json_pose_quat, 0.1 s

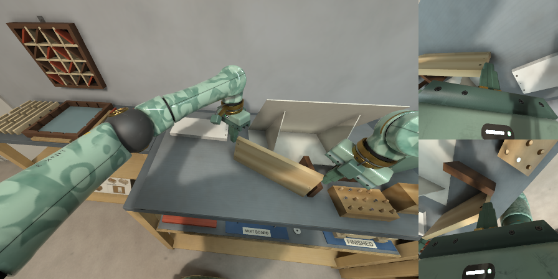R 416 -318 132, 8 15 -99, -76 -63 -16, 0. L 563 -53 132, -7 -15 -99, 75 64 -15, 0. Base. Head 5 46. Camera 165 6 527, 70 6 -72, 8 -100 0
{"right": {"position": [0.416, -0.318, 0.132], "rotation": [0.086, -0.902, 0.422, -0.007], "gripper": 0.000}, "left": {"position": [0.563, -0.053, 0.132], "rotation": [0.002, -0.416, -0.906, 0.082], "gripper": 0.000}, "base": [0.000, 0.000, 0.000], "head": [0.081, 0.798]}

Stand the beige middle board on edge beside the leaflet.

{"right": {"position": [0.420, -0.317, 0.131], "rotation": [0.089, -0.902, 0.423, -0.008]}, "left": {"position": [0.564, -0.057, 0.130], "rotation": [0.004, -0.418, -0.904, 0.086]}}
